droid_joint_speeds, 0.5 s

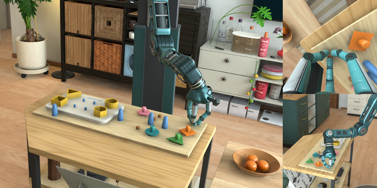R joints -25 18 77 38 -88 102, 428 213 29, 0 0 -100, 25 -97 0, 10, tips 0 -11 152, 11 6 152, -14 8 153. Torso joints 702. Base. Camera 1721 159 647, -92 -12 -38, -16 98 7

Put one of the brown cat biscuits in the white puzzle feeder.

[0.17, -0.34, 0.82, 0.09, -0.04, 0.04, 1.00, 0.000, 0.000, 0.000, 0.000, 0.000, 0.000, 0.000, 0.000, 0.000, 0.000, 0.000, 0.000, 0.000]
